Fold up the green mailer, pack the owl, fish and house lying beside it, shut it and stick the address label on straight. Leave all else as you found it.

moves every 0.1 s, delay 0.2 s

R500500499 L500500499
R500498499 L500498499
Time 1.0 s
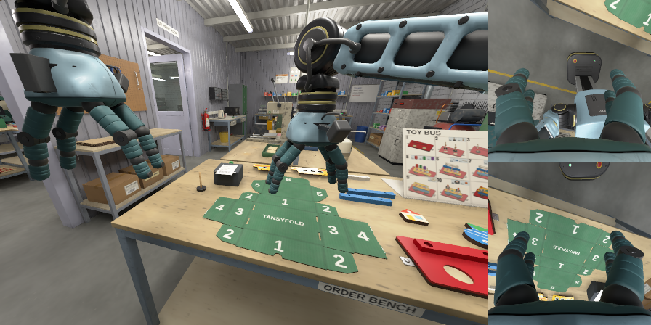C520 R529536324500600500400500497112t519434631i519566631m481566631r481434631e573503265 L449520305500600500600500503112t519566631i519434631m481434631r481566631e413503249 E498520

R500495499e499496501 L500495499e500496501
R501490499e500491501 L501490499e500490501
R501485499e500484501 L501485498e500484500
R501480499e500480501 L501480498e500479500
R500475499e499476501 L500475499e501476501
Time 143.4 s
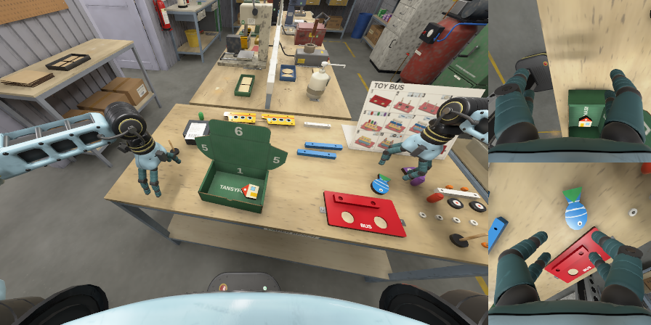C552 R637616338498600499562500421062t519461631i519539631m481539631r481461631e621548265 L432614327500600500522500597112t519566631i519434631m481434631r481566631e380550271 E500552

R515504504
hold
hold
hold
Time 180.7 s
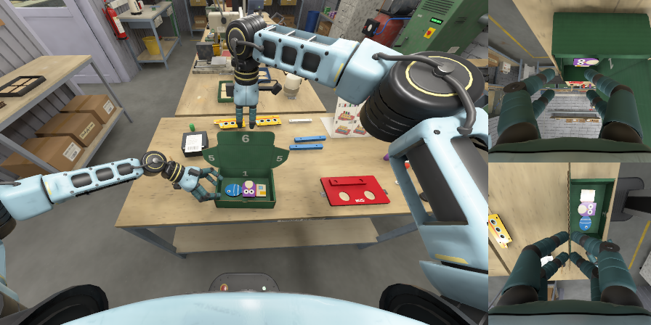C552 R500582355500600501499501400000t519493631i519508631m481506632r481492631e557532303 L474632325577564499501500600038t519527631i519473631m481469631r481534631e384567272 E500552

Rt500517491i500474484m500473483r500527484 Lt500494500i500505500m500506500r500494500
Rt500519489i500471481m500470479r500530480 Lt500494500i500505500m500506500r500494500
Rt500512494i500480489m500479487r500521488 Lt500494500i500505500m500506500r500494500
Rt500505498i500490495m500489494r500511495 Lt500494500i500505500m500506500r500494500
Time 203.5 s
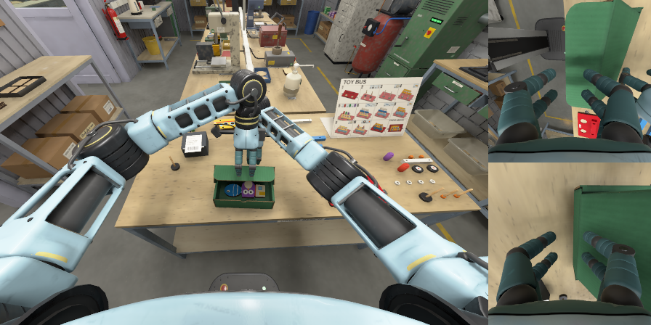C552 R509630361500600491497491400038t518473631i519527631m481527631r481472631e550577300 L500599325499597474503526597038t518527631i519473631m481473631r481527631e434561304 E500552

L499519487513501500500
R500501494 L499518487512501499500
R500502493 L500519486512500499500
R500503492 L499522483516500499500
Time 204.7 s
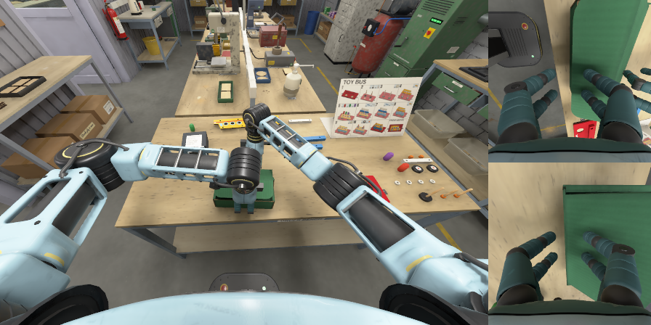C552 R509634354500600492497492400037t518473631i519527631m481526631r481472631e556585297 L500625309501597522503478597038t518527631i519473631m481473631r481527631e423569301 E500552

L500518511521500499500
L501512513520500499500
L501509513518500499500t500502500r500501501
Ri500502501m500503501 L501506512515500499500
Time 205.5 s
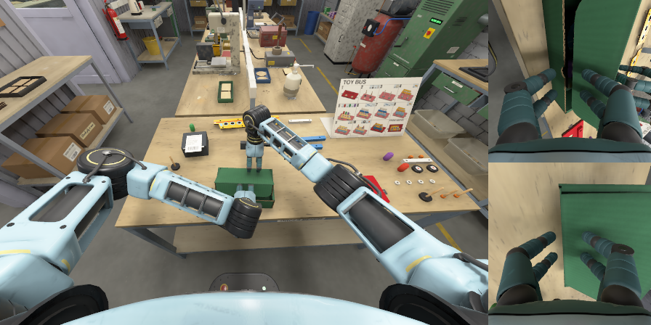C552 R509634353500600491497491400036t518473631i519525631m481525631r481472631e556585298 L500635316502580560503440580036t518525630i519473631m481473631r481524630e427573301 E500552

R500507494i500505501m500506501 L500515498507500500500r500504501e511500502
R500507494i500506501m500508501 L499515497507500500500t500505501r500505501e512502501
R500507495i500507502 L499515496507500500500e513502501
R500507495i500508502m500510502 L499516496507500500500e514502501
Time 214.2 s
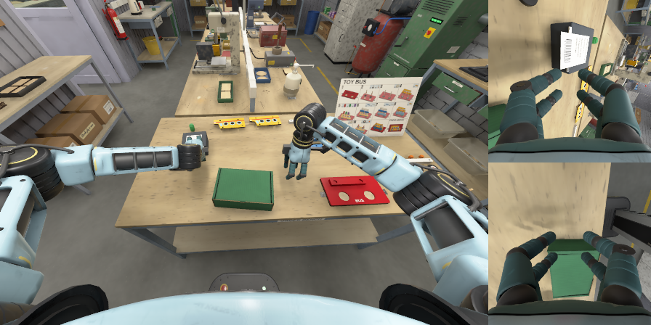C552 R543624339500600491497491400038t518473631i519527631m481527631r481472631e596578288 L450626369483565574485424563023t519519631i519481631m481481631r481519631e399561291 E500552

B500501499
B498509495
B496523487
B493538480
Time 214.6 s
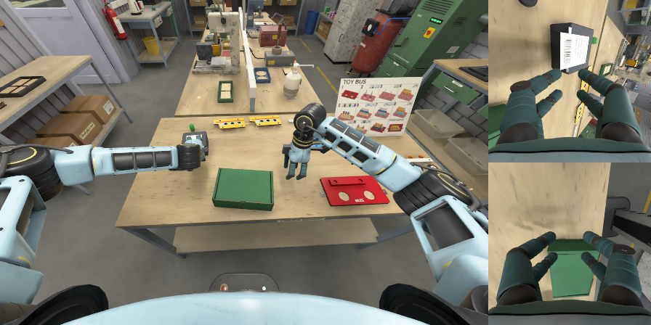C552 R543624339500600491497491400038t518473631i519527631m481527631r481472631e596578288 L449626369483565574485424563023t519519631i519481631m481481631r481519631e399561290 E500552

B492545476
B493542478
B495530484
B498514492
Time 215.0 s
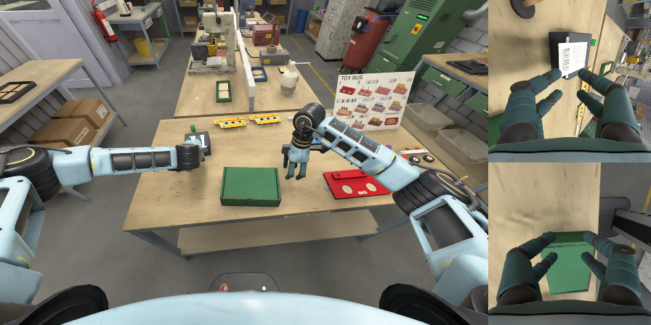C552 R543623339500600492497492400038t518473631i519527631m481527631r481472631e597578289 L450626369483565575485424563023t519519631i519481631m481481631r481519631e400561291 E500552

hold
hold
hold
hold
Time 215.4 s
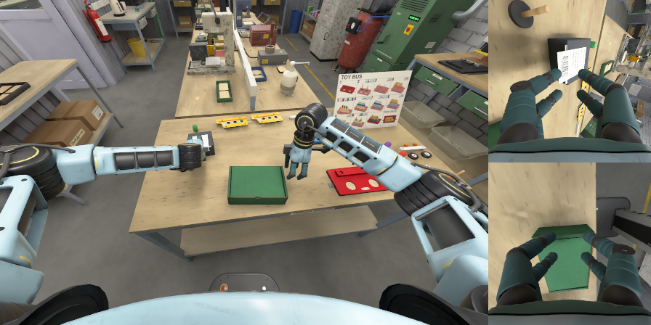C552 R544624339500600491497491400038t518473631i519527631m481527631r481472631e597578288 L450626370483565574485424563023t519519631i519481631m481481631r481519631e400561291 E500552

hold
hold
hold
hold
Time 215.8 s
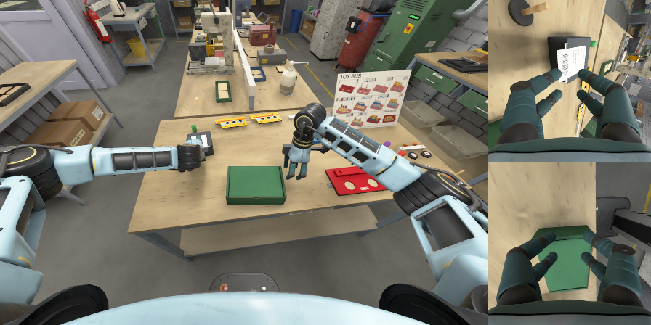C552 R544624339500600491497491400038t518473631i519527631m481527631r481472631e597578288 L450626369483565574485424563023t519519631i519481631m481481631r481519631e400561291 E500552

hold
hold
hold
hold
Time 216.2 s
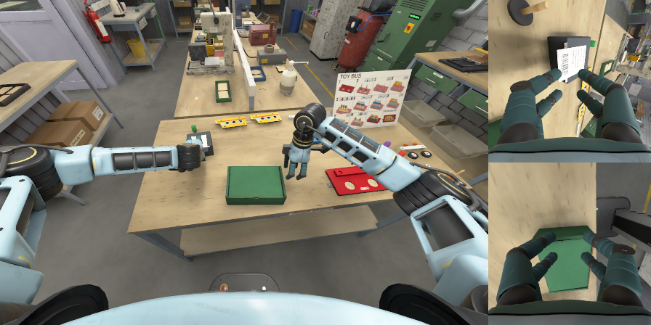C552 R543624339500600491497491400038t518473631i519527631m481527631r481472631e596578288 L449626369483565574485424563023t519519631i519481631m481481631r481519631e399561290 E500552

hold
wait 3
L498514502
L497528507500501500500
L496537513
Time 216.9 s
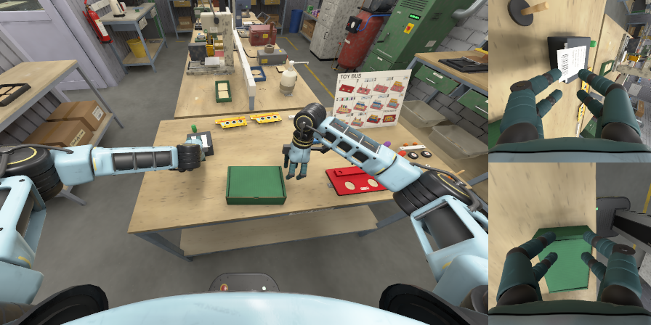C552 R543624339500600491497491400038t518473631i519527631m481527631r481472631e596578288 L449626369483565574485424563023t519519631i519481631m481481631r481519631e399561291 E500552

L495535518
L495526520
L495515519
L496506515
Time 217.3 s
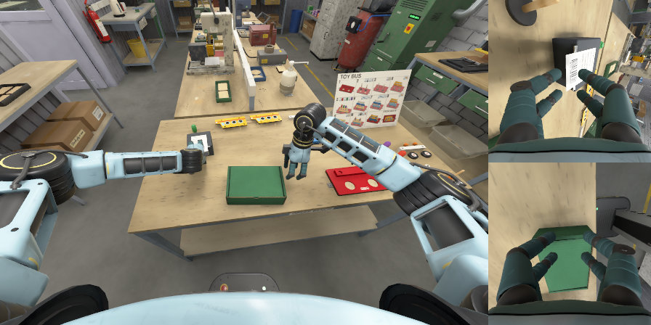C552 R543624339500600491497491400038t518473631i519527631m481527631r481472631e596578288 L448638375483565574486424563023t519520631i519481631m481481631r481520631e404568292 E500552

L497502510
L499500505
hold
hold
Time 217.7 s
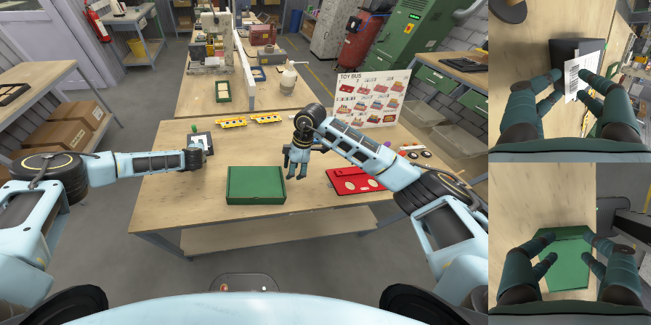C552 R543624339500600491497491400038t518473631i519527631m481527631r481472631e596578288 L447641380483565574486424563023t519520631i519481631m481481631r481520631e406569293 E500552

hold
Lt500495500i500504500m500505500r500495500
hold
Lt500495500i500504500m500505500r500495500
Lt500495500i500504500m500505500r500495500
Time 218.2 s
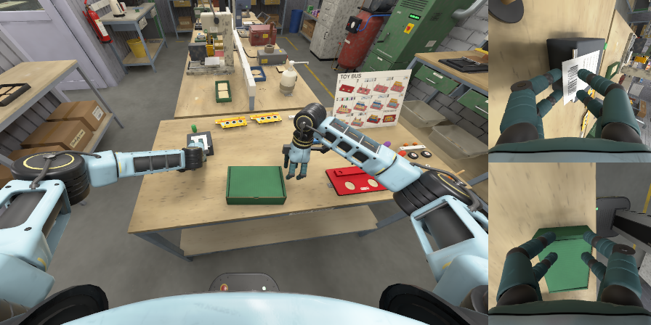C552 R543624339500600491497491400038t518473631i519527631m481527631r481472631e596578288 L447641380484565574486424563019t519517631i519482631m481483631r481518631e406569293 E500552

Lt500495500i500504500m500505500r500495500
Lt500495500i500504500m500505500r500495500
Lt500495500i500504500m500505500r500495500
Lt500495500i500504500m500505500r500495500
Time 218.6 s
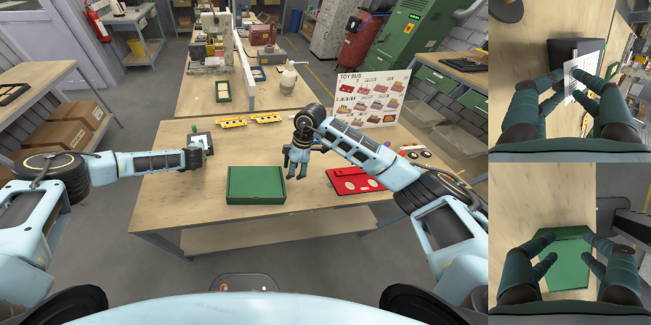C552 R543624339500600491497491400038t518473631i519527631m481527631r481472631e596578288 L447641380484565574486424563007t519510631i519487631m481489631r481511631e406569293 E500552

L500499499t500495500i500504500m500505500r500495500
Lt500500499i500502500m500500499r500500499
Lt500495497i500507497m500508496r500493496
Lt500490495i500514493m500516492r500486493
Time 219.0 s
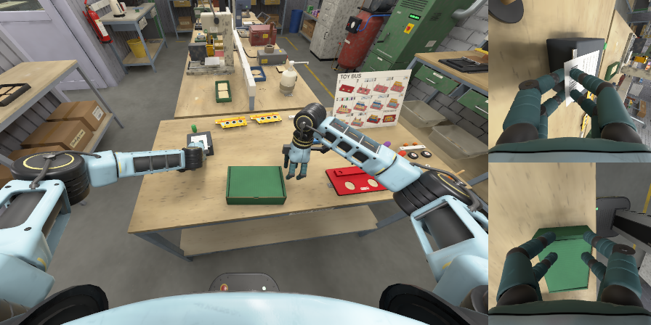C552 R543624339500600491497491400038t518473631i519527631m481527631r481472631e596578288 L447641380483565575486424563002t519508632i519490631m481491632r481508632e406569294 E500552

Lt500486493i500518490m500520489r500481490
Li500516492m500518491
L500500498500500500500
Lt500488494r500483491
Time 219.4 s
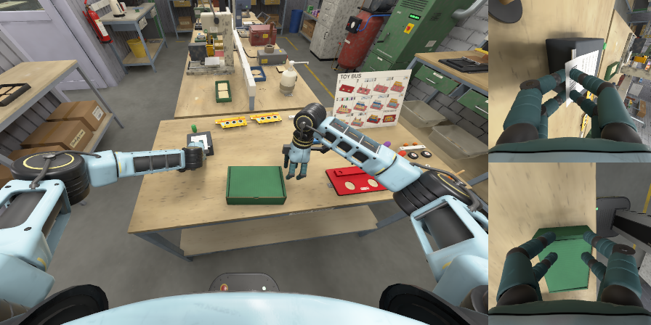C552 R543624339500600491497491400038t518473631i519527631m481527631r481472631e596578288 L447641381483564575486423563000t519506630i519493630m481494630r481506630e406569294 E500552

hold
L500501498
hold
hold
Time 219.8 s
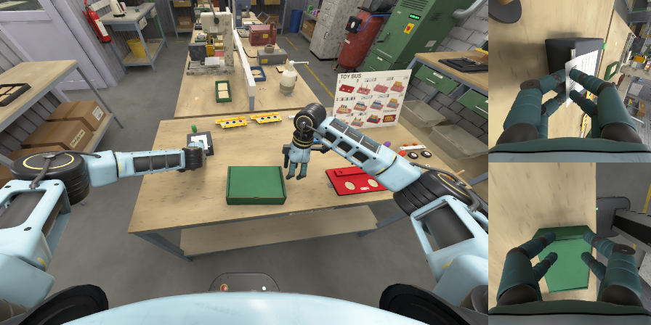C552 R543624339500600491497491400038t518473631i519527631m481527631r481472631e596578288 L447641381483564575486423563000t519506630i519493630m481494630r481506630e406569293 E500552

L500494498e500493502
L500485498
L500471498
L500459497
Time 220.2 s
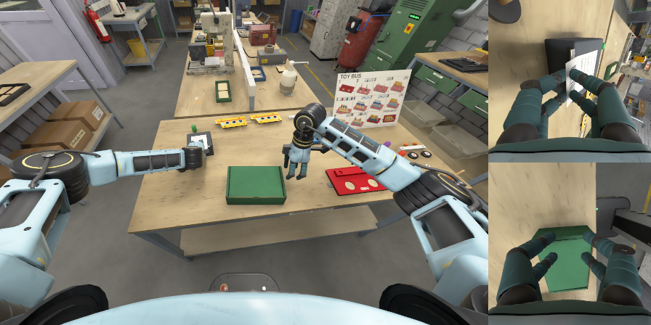C552 R543624338500600491497491400038t518473631i519527631m481527631r481472631e596578288 L447639381483564575486423563000t519506630i519494630m481495630r481506630e406567293 E500552

L500447497
L500444499
L500451500e493477498
L500463500
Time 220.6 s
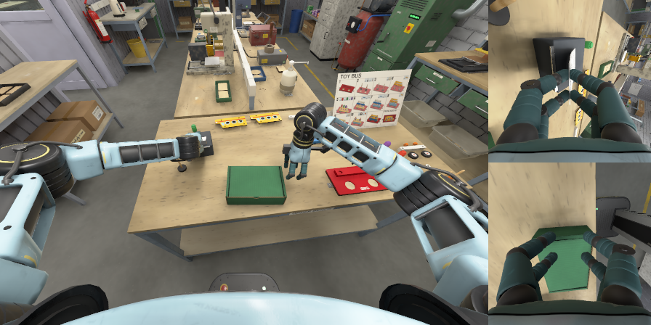C552 R543623339500600491497491400038t518473631i519527631m481527631r481472631e596578288 L447625380484564575486423563000t519505630i519494629m481495630r481506630e402562293 E500552

L500479500
L500490499
hold
hold
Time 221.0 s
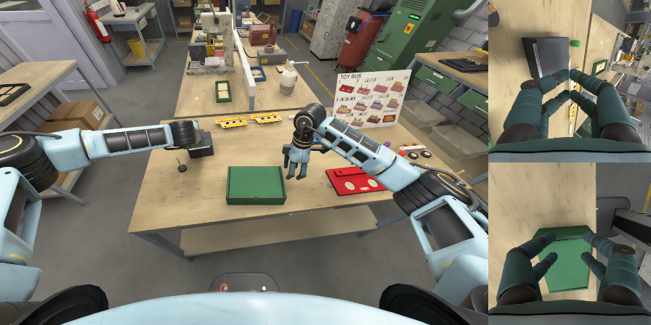C552 R543624339500600491497491400038t518473631i519527631m481527631r481472631e596578288 L447614380484565575486424563000t519505630i519494629m481495630r481506630e400555292 E500552

hold
R514501507503499500500t500506500i500495500m500494500r500506500 L506498483496503500500
R528502515506498500500t500512500i500489500m500488500r500512500 L512496466490505499500
R535502519507497500500t500512500i500489500m500488500r500512500 L519493446484508498500
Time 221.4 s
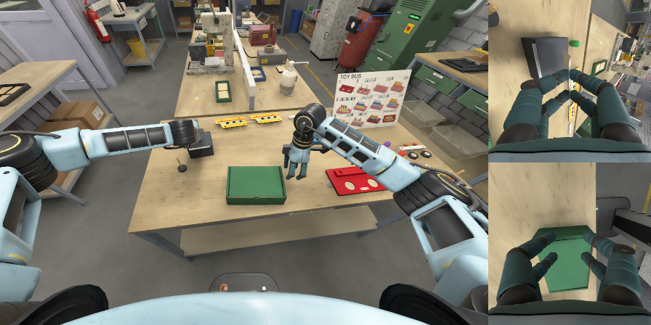C552 R544624339500600492497492400036t518474631i519526631m481526631r481473631e597578288 L447614379484565574486424564000t519505630i519494629m481495630r481506630e399555291 E500552

R531501516506497500500t500503499i500496499m500495499r500505499e509496495 L524492435481510498500e486486488
R520501510504498500500t500512495i500482493m500481492r500519492 L525491431480511498500e488486489
Rt500503499i500496499m500495498r500505498 L524493433480511498500e490487491
Rt500512496i500484494m500483493r500517493 L519494446483509498500
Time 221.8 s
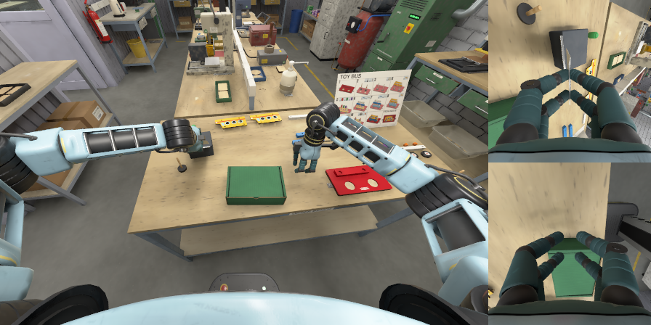C552 R555625346500600499501499400013t518485630i519515629m481513630r481486630e601577285 L454611359493579561493438578000t519505630i519494629m481495630r481506630e394551287 E500552

R500499500t500496503i500504504m500507504r500494504 L514496460487507499500
Rt500503499i500494498m500494498r500506498 L507498477492504499500
Rt500494502i500507503m500508503r500493503
Rt500496501i500506502m500506502
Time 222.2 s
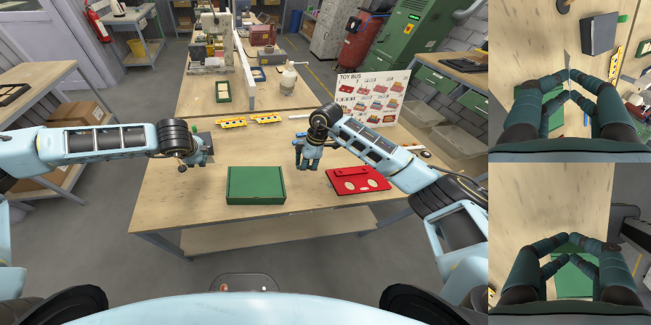C552 R556625346500600499501499400001t518490629i519508629m481508629r481492629e601577285 L460611344499587549499451587000t519505630i519494629m481495630r481506630e392549286 E500552

Rt500496502
hold
L503499499501500500500
L518501496504500500500
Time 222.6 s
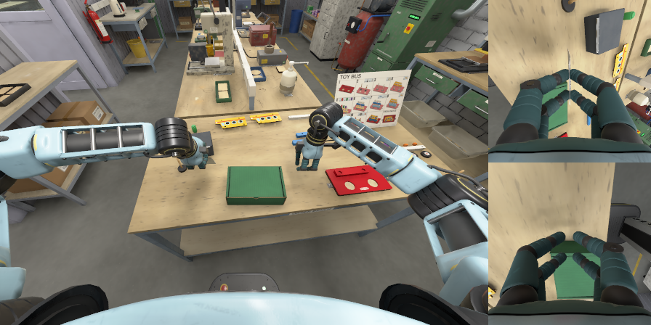C552 R556625346500600499501499400011t518486631i519513631m481513631r481486631e601577285 L460611343500588547499453588000t519505630i519494629m481495630r481506630e392549285 E500552

L536502493508500500500
L556504490513500500500
L570505489516500500500e557508538
L577506488517501500500e567509538
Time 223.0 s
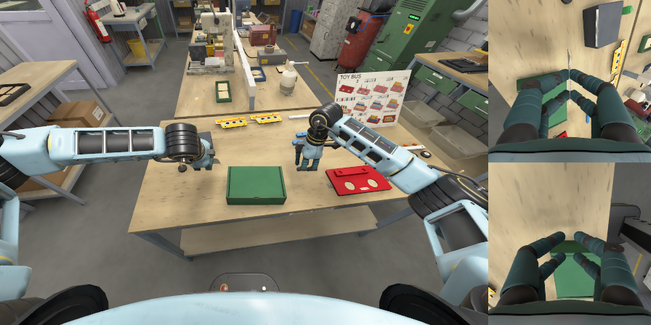C552 R556625346500600499501499400011t518486631i519514631m481513631r481486631e601577285 L468611342500586552499448586000t519505630i519494629m481495630r481506630e395549288 E500552

Re499501501 L577506488517501500500e574512532
L570507489516501499500e571514523
Re499499501 L560509491514501499500e564516514
L545512494510501499500
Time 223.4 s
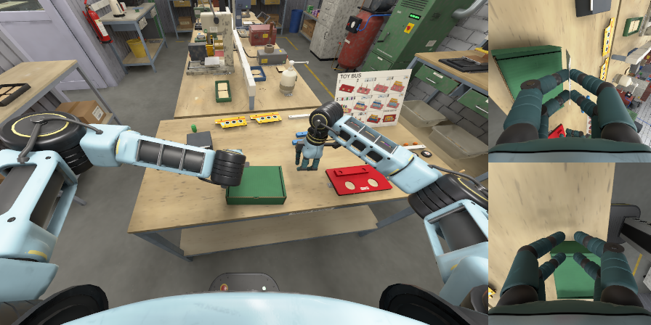C552 R555625346500600499501499400011t518486631i519514631m481513631r481486631e601576285 L496613339499572569500431572000t519505630i519494629m481495630r481506630e423553303 E500552

L531514496507501499500
L516517498504500499500
L506519499
L500518498
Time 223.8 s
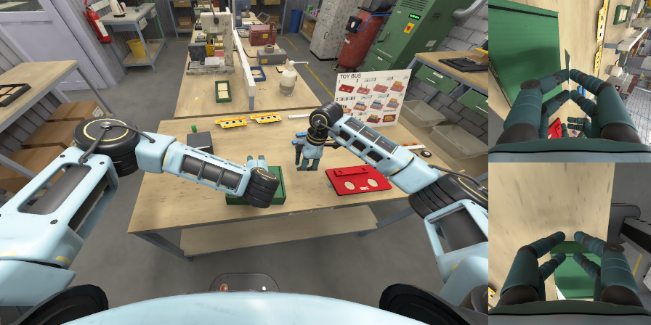C552 R555625346500600499501499400011t518486631i519514631m481513631r481486631e601576285 L510618337500565576500424565000t519505630i519494629m481495630r481506630e437559305 E500552

L499517496
L499515494t500489495i500513493m500515492r500482490
L499515492
L499514490
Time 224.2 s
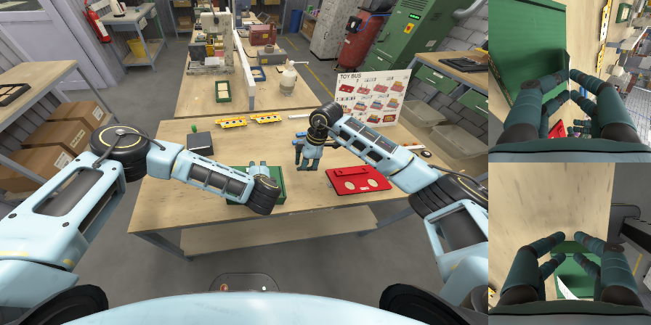C552 R555625346500600499501499400011t518486631i519514631m481513631r481486631e601576285 L510624337500564576500424564000t519505630i519494629m481495630r481506630e439562304 E500552

R496500499 L499514490
R481504502 L499514490e507504499
R462509505 L499514490e508499500
R442515508 L498515490e509498500
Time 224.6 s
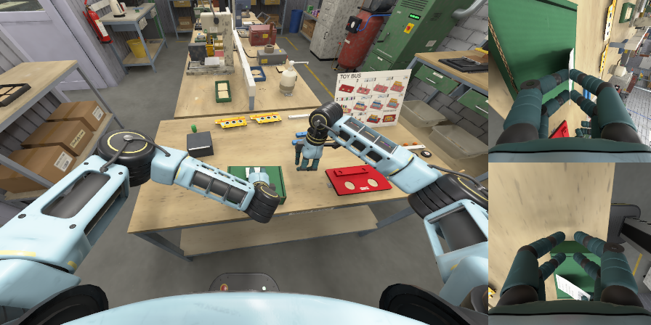C552 R554625346500600499501499400011t518486631i519514631m481513631r481486631e600577286 L510629334500564576500424564000t519505630i519494629m481495630r481506630e440565304 E500552

R432519509501501500500 L498514491e508499500
R434520508 L498514491
R443520505 L499513492
R458519502 L500511493
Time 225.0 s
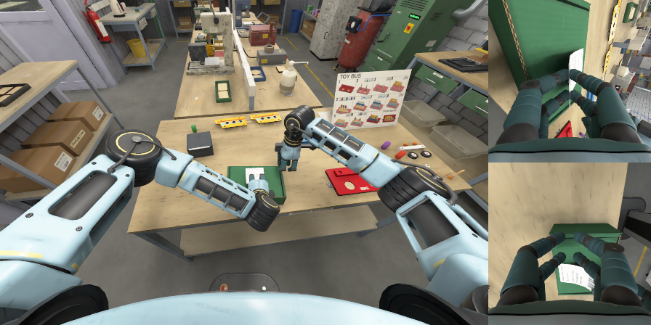C552 R533632349500600499500499400011t518486631i519514631m481513631r481486631e585580293 L510634331500564577500423564000t519505630i519494629m481495630r481506630e443565304 E500552

R471518500501500500500 L500508495
R483516499
R491513499
R496509499
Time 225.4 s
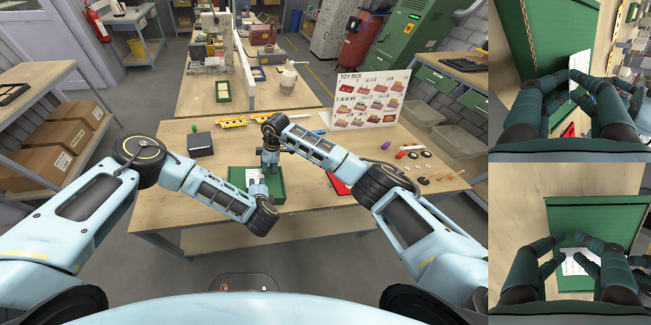C552 R521638350500600500500500400011t518486631i519514631m481513631r481486631e575582296 L510638329500564576500424564000t519505630i519494629m481495630r481506630e445567303 E500552

R498506499
R499505498r500499501
hold
L499500499
